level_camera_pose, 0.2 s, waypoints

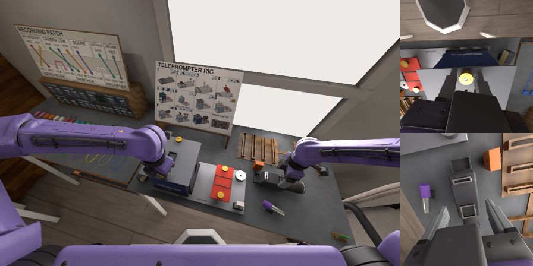R 356 616 250, -1 100 0, 25 1 97, 76. L -135 517 216, 0 100 0, -88 0 47, 37. Base. Head 0 52. Camera 1530, 0 78 62, 100 0 0
R589654312499600500525501597076 L466629304500600500412500547037 B500500500 E500500

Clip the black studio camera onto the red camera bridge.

R589654312500600500525501597076 L466629304500600500400500490037
